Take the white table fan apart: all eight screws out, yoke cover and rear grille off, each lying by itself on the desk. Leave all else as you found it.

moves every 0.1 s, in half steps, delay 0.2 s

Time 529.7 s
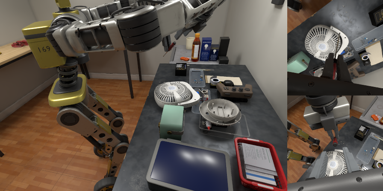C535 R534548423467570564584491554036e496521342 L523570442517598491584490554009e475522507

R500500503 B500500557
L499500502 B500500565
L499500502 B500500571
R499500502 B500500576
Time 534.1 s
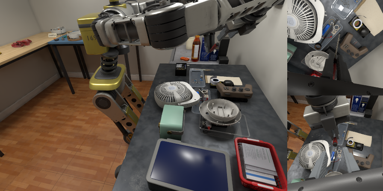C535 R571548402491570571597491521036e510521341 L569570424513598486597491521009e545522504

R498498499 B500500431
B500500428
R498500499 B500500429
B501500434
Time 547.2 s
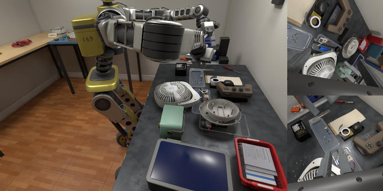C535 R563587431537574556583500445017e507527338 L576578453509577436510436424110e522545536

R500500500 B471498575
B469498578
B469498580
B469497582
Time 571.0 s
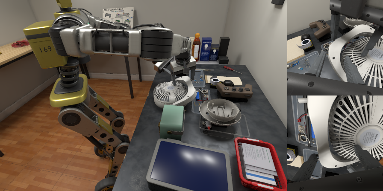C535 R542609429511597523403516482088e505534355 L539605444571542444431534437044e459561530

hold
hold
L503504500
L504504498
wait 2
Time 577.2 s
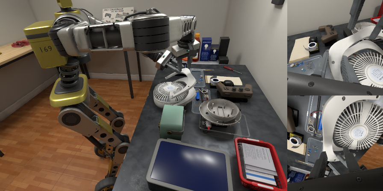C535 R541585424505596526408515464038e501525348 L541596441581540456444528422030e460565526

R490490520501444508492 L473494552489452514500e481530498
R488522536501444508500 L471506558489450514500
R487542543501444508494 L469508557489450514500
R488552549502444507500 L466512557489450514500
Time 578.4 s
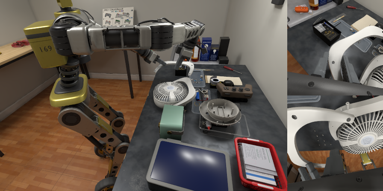C535 R534597444463592509496508400000e509536383 L520602476569566530539501408030e452578523

L485564519496482505500
L494568508
L499568502
L500560500
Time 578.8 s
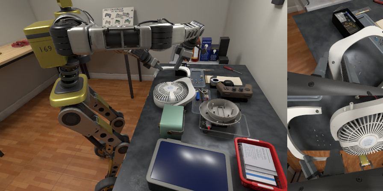C535 R534598444463592509497508400000e509537385 L516612482558571540557500418030e448583521

L501552498500500500500
L500538500
L498524499
L500512500
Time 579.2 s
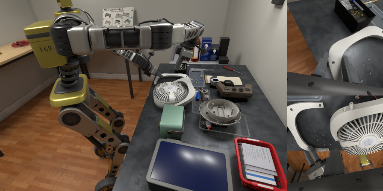C535 R534598444463592509497508400000e509537384 L516627482557571541558501418030e444586520

L500506500500500500513
hold
hold
hold
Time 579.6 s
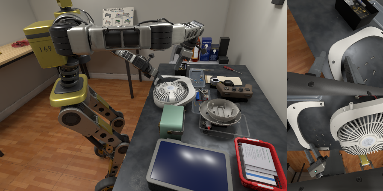C535 R534598444463592509497508400000e509537384 L515629482557571541558500418044e444587520

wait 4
L497498500
hold
hold
L500500500
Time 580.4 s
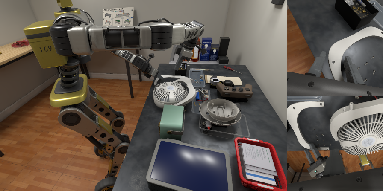C535 R534598444463592509497508400000e509537384 L515629482557571541558500418044e444587520

hold
L500496500
L498474496500502500500
L494450491502506501508
L494438475500522503500
L493436460501540506508
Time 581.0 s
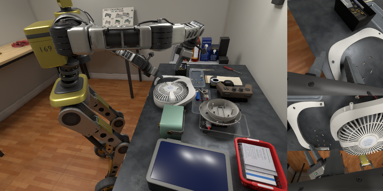C535 R534598444463592509497508400000e509537384 L515625482558571540557500418044e444586520

L493438450500550507500
L492442444500554507508
L492452444500556507500
L491464443501556508508
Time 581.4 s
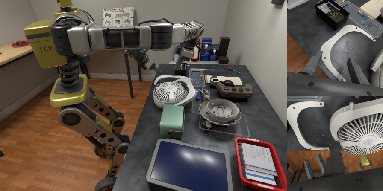C535 R534598444463592509497508400000e509537384 L513611473564574522530502405067e447581525

L489478442502556507500
L485488441500556507507
L484498442500556507500
L484502442500556507508
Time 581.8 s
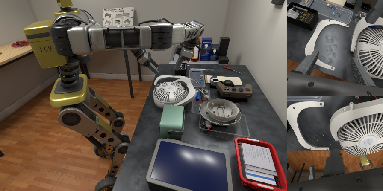C535 R534598444463592509497508400000e509537384 L511605460564577495488504401082e450575529

L484506442500556507500e510488503
L482506444500554507506e514488498
L484504448500550507500e516486495
L487504458501544506500
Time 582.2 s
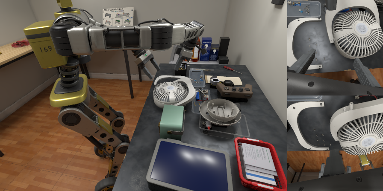C535 R534598444463592509497508400000e509537384 L507605448552580471448502414096e452572530

L491502476500526503500
hold
hold
hold
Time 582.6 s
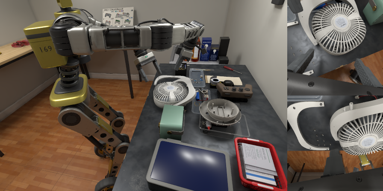C535 R534598444463592509497508400000e509537384 L504606440540582459429500430096e455569529

R493522502 L508522493
R485544504 L514544485500500500497
R480556503500498500500 L516550482
R479554504 L516544485
R481552505500498500500 L516538485
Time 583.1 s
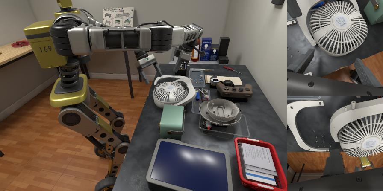C535 R532602445463592509497508400000e509539384 L506610439540582459429500430093e455571527

R482548504 L512530487
R490528503 L507516490
R497510500
L500500500
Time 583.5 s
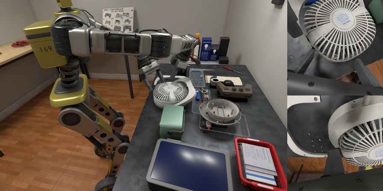C535 R528613446463592508498508400000e508544385 L509619436540582459428500430093e456574523

R500500500
L500500500500500500477
hold
hold
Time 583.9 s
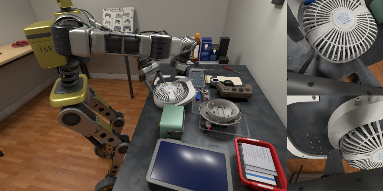C535 R528615446463592508498508400000e508545385 L509619435540582459429500430093e456574523

hold
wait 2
R496510499
R488520499 L502500501
R486526499 L502492501
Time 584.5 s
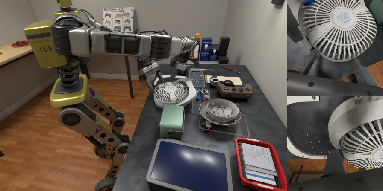C535 R528615446463592508498508400000e508545385 L509619435540582459429500430082e456574523

R487522500 L500484500
R492514501 L500478500
L501470498
L501470498
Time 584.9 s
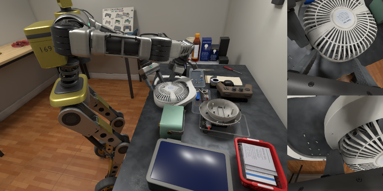C535 R525618446463592509498509400000e507547384 L509618436539583459429498430082e456573523

R498504499500498500500 L500480500
L502488501
R501504498500500500500
L502498501
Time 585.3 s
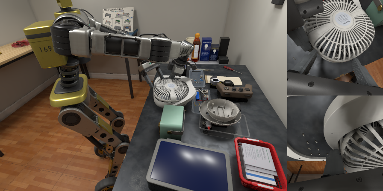C535 R525619446463592508499509400000e507547384 L509613435540582459428500430082e458571523

hold
hold
hold
R510476503 L500512500
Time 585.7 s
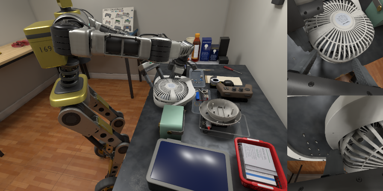C535 R525619446463592509499509400000e507547384 L509612435540582459428500430082e458571523

R523446503 L500524500
R533422490 L499528502
R534418465500500497500 L499526502
R526432437498502483500 L498518499
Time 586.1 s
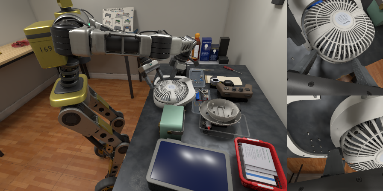C535 R528612446463592508499509400000e508545384 L510616435540582459429500430082e457572523

R512456414496504469500e498446393 L498508499500500500514
R500482397495504461500
R491500393494506455500 L500494503502500501497
R487508392493506452500 L494472511502496501500
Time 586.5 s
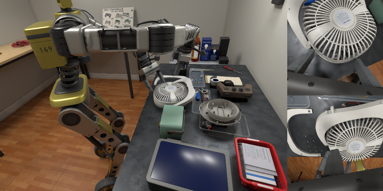C535 R533600431478597507498507400000e508534370 L509619435541582459429500430096e456574523

R484510395493504450500 L488452519500488500471
R482520401493506447500 L495444526500470500500
R479530411491506446500 L508446529500452500475e500502493
R478536426492504451500 L524460528500444500500
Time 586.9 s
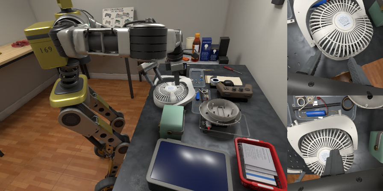C535 R530601408515599502495503400000e499529344 L508612438543582462433500425062e456572525

R482530444494504458500 L538480526500442500478
R491518468497502475500 L553500523500442500500
R498506489 L561512519500442500484
L560516518500448500500
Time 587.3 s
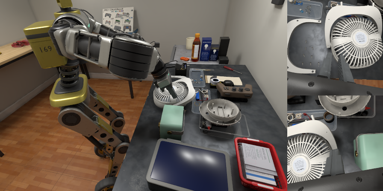C535 R525608394547588496492500400000e489533330 L514605444555582482469500405016e458573521

L551514516500456500500
L528508509500474500500
L509502504
L502500501501498498500
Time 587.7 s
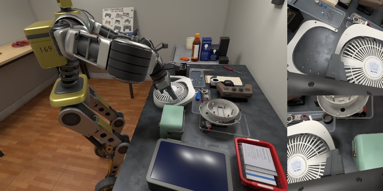C535 R526608393548588496492500400000e488534329 L526608447557582502504500400000e462574511

hold
L498500499
R500504500 L498504499
R503524500 L500524497
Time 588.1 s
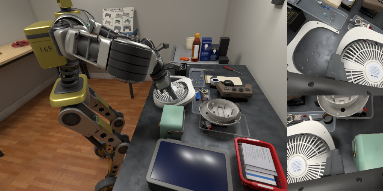C535 R526608393548588496492500400000e489534329 L526608448557582504506500400000e463574509

R504546501 L502546494
R503550502 L503550492
R500540503 L502540494
R500522507 L500522490
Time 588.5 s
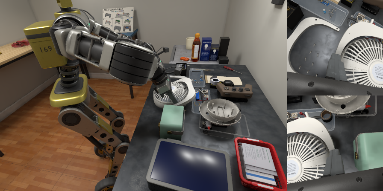C535 R526615393548588496492500400000e489536330 L526614447557582504506500400000e462576508

R500508513 L501508486
R501500516 L499500484
R499500514 L498500486
hold
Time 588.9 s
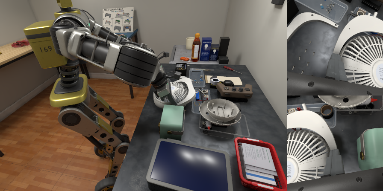C535 R526619395548587496492500400000e492539333 L527618445557582504506500400000e461578506

L498500486
hold
hold
R499488512e502492501 L497488488
R496476512e500486497 L494476488
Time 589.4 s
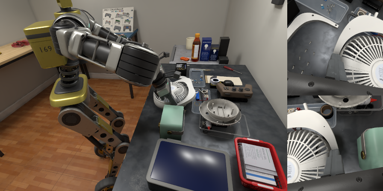C535 R526619395548587494491498400000e492539334 L527618445557582506507502400000e462578505

R493464512e496484492 L492466487
R489462512e494484491 L488462486
R492460511e494482491 L491458486e504496498
R494462511 L492460487
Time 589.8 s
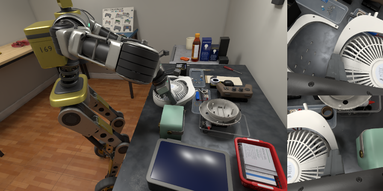C535 R526615395548588494491498400000e492537333 L526615445557582506508502400000e462577505

R499474512 L495474486
hold
hold
hold
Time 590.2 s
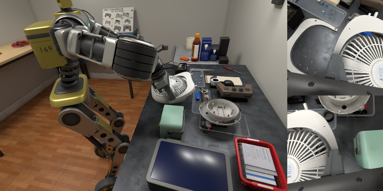C535 R524609395548588494491498400000e491534332 L525608445557582506507502400000e463576506

hold
hold
hold
hold
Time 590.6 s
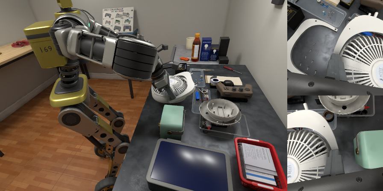C535 R524609395548588494491498400000e491534332 L525608445557582506508502400000e463575506

R500514510 L496514485
R500532510 L496532485
R499538512 L498538486
R499534512 L498532486
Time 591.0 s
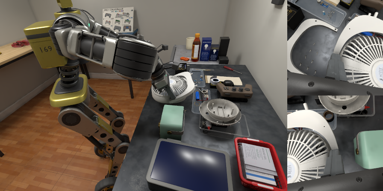C535 R525610395548588494491498400000e491535332 L525610445557582506507502400000e463576506

R499526512 L498524486
R499516512 L497516488
L497506488
L497500488
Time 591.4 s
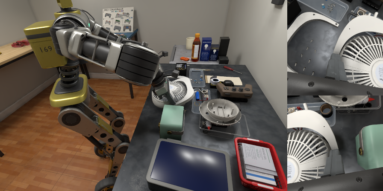C535 R524618395548588494491498400000e492538334 L525617445557582506508502400000e461578505

R499500504 L498500493
R500498497 L497500500
R500496497 L499496502
R501492498 L500492503
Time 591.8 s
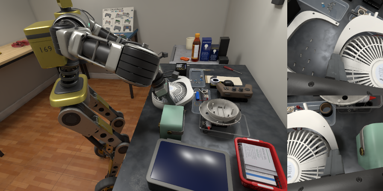C535 R524619395548587495492498400000e492539334 L525618445557582506507502400000e461579506

hold
R500496500
R498498503 L500498497
R500500507 L500498493
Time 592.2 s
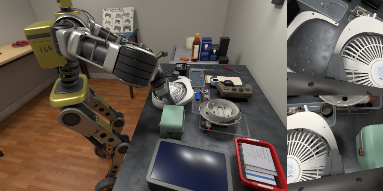C535 R525618395548587496492500400000e491538332 L525617445557582504506500400000e460579507

R500502510e510494510 L500500490
R500500510 L500500487
R500502510
R500500510
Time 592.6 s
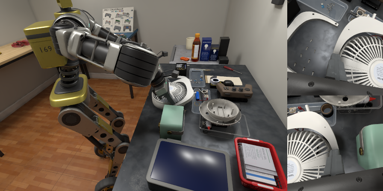C535 R524617395548587495492499400000e492538333 L525617444557582505507501400000e461578506

R500496510 L498496489
R498488509 L497488490
R498482509 L496480489
R497480508 L493482490
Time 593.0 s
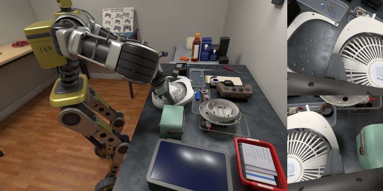C535 R524617396548588495492498400000e492538334 L525617444557582506507502400000e461578505

L496488489
R498494509 L497494490
hold
hold
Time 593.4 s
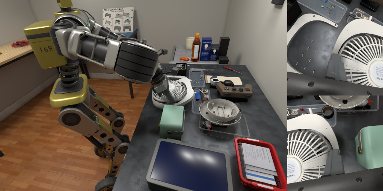C535 R524614396548588495492498400000e492536333 L524614444557582505507502400000e462577506

R496488509 L496486489
R492476511 L491476488
R493466512 L492466487
R496460512 L492460487
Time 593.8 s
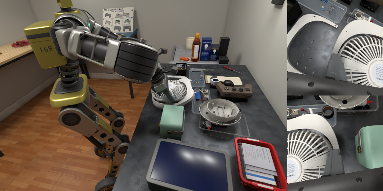C535 R523613396548588494491498400000e492536333 L524612444557582506507502400000e462577506

R498454509 L495454486
R498450509 L497450488
R500450510 L498448486
R500452510e495476494 L497454488e509490494
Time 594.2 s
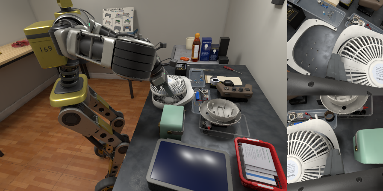C535 R522604396548588494491498400000e491533331 L523604444557582506507502400000e464575506

R500470510 L497468488e506494492
hold
R500496510
hold
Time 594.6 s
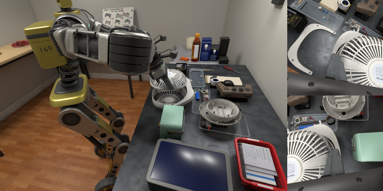C535 R522597396548588494491498400000e489529330 L523597444557582506507502400000e466572505

hold
B500500501
B500500504
B500500506
B500500509
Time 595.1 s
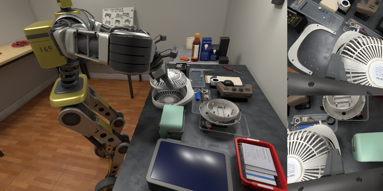C535 R523597396548588494492498400000e490529330 L523597444557582506508502400000e466572505

B500500511
B500500513
B500500514
B500500515
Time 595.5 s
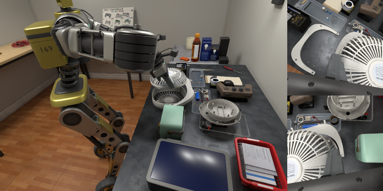C535 R524597399548588496494498400000e492529332 L522597447557582508510502401000e464572507

B500500516
B500500517
B500500517
B500500517
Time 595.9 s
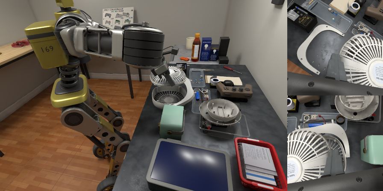C535 R525597405548588498499498400000e496529336 L521597453557582510515502401000e460572509

B500500516
B500500515
B500500513
B500500512
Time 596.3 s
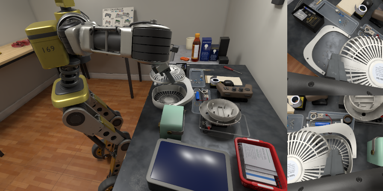C535 R526597411548588500504498400000e501529341 L520597458556582513520502402000e456572512

B500500510
B500500508
L501498488496502499500 B500500505
B500500503
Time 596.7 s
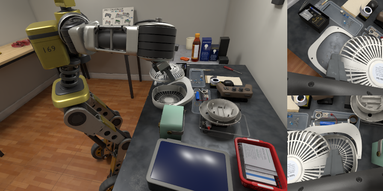C535 R527597415548588502507498400000e504529344 L519597462556582515523502403000e453572513

B500500502
B500500505
B500500509
B500500512
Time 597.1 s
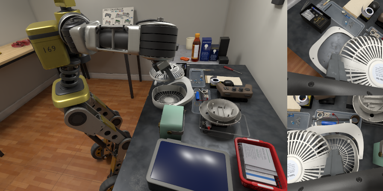C535 R527597416548588502508498400000e505529345 L519596463555582515524502403000e452572514

B500500514
B500500513
B500500510
hold
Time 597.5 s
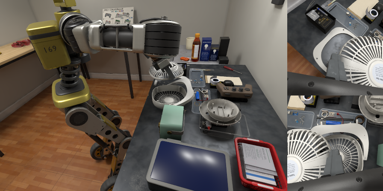C535 R527597420548588504512498401000e508529348 L518596467555582517528502404000e450572515

hold
hold
hold
R498498539 L501498518
